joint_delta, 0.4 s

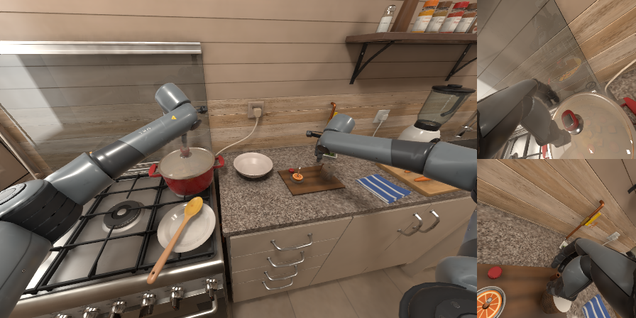R joints 70 92 -82 92 64 -54 67, 637 -543 119, 3 -4 -100, 80 -60 5, 28, tips 17 23 123, 25 67 125, 6 69 124, -13 40 66. L joints 84 29 -58 68 43 -82 64, 760 44 227, 12 3 -99, -97 -19 -12, 62, tips 17 -7 124, 27 -86 125, 6 -86 125, -16 -86 121. Torso joints 647. Base. Head -15 34. Camera 135 -23 520, 80 -22 -56, -26 -97 0

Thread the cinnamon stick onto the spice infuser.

R501452503435457403641497t500502500i500500500m500498500r500500501 L500500500500500500500501t500500500i500500500m500500500r500500500 B500500500 E500500
